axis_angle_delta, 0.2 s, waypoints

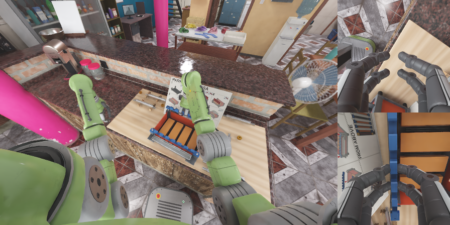R 578 -13 1096, 0 0 -100, -94 34 0, 5, tips 18 -10 146, 18 11 146, -18 11 145, -18 -10 146. L 443 463 1112, 0 0 -100, 97 24 0, 13, tips 19 15 146, 18 -15 146, -18 -15 147, -18 15 146. Base. Camera 110 15 1670, 62 11 -78, 17 -99 0

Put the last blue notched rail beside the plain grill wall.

right position: 0.3 0.0 -0.5; rotation: -1.00 -0.04 -0.01 0.5; gripper: 0.0; thumb: 0.0 2.5 -1.4; index: 0.0 -3.6 -2.3; middle: 0.0 -3.6 -2.3; ring: 0.0 3.6 -2.4
left position: 0.0 0.0 0.0; rotation: 0.56 -0.83 0.01 0.1; gripper: 1.3; thumb: 0.0 0.0 0.0; index: 0.0 0.0 0.1; middle: 0.0 0.1 0.0; ring: 0.0 0.0 0.0
base: 0.0 0.0 0.0
